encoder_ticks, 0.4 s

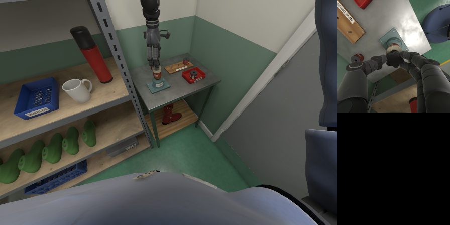R joints 124 0 -118 88 -63 35 1, 758 168 1016, 0 0 -100, -100 6 0, 32, tips 0 -28 176, 15 26 177, -15 27 178. Torso joints 589. Base. Camera 130 7 1394, 57 8 -82, 13 -99 0
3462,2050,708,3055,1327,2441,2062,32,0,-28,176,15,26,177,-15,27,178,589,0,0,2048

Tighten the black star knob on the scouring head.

3425,2062,763,3041,1255,2410,2541,17,0,-1,165,15,6,170,-15,5,170,589,0,0,2048
